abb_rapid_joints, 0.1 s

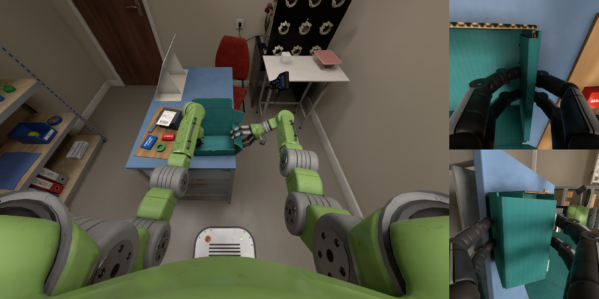R joints 9 30 33 16 101 -123 -66, 587 -66 919, -12 87 -47, -7 47 88, 84, tips 18 -52 148, 18 48 148, -18 47 148, -18 -52 148. L joints -7 10 54 34 30 -117 -43, 597 169 874, 7 15 -99, -2 99 15, 2, tips 19 9 146, 18 -10 146, -18 -9 145, -18 9 146. Torso joints 739. Base. Head 0 57. Camera 105 -1 1572, 54 0 -84, 0 -100 0
T_ROB_R: MoveAbsJ [9.2,29.7,33.4,15.6,101.5,-123.4,-65.6], vmax, fine, tool0;
T_ROB_R: g_MoveTo 84.0;
T_ROB_R: Set_thumb [18.4,-51.8,147.5];
T_ROB_R: Set_index [18.4,48.2,147.8];
T_ROB_R: Set_middle [-18.4,46.8,147.8];
T_ROB_R: Set_ring [-18.4,-51.9,147.6];
T_ROB_L: MoveAbsJ [-7.4,9.5,54.3,34.1,30.2,-116.7,-43.5], vmax, fine, tool0;
T_ROB_L: g_MoveTo 2.4;
T_ROB_L: Set_thumb [18.8,8.7,145.8];
T_ROB_L: Set_index [18.4,-9.7,145.6];
T_ROB_L: Set_middle [-18.4,-9.3,144.9];
T_ROB_L: Set_ring [-18.4,9.1,145.9];
Set_torso [739.1];
Set_base [0.0,0.0,0.0];
Set_head [0.1,57.2];

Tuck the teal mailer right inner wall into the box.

T_ROB_R: MoveAbsJ [8.0,27.6,36.2,16.6,100.7,-122.9,-63.9], vmax, fine, tool0;
T_ROB_R: g_MoveTo 65.2;
T_ROB_R: Set_thumb [18.4,-45.8,147.5];
T_ROB_R: Set_index [18.4,38.2,147.8];
T_ROB_R: Set_middle [-18.4,37.7,147.8];
T_ROB_R: Set_ring [-18.4,-38.9,147.6];
T_ROB_L: MoveAbsJ [-7.5,9.5,54.3,34.1,30.2,-116.7,-43.4], vmax, fine, tool0;
T_ROB_L: g_MoveTo 0.0;
T_ROB_L: Set_thumb [18.6,-22.7,124.3];
T_ROB_L: Set_index [18.4,31.6,115.4];
T_ROB_L: Set_middle [-18.4,32.1,114.5];
T_ROB_L: Set_ring [-18.4,-33.8,112.3];
Set_base [0.0,-0.1,0.0];
